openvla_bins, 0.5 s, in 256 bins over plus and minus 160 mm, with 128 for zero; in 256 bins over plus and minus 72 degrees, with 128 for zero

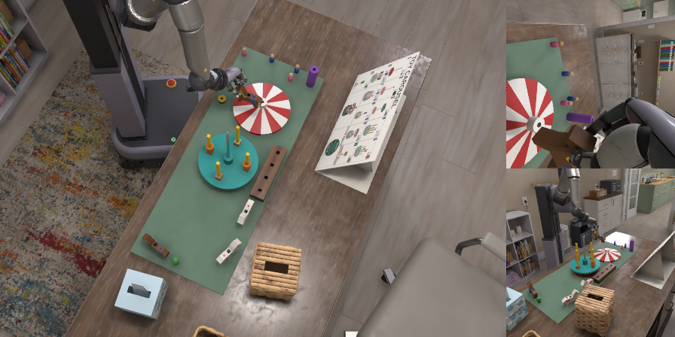R -39 -252 1651, 47 50 73, 39 -86 33, 7, tips 12 26 104, 14 53 106, 6 38 53, -8 35 48. Base. Camera 1671, 4 -35 -93

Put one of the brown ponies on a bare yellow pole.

109 183 97 128 130 130 0 129 128 129 128 128 128 128 128 128 128 129 127 128 128 128
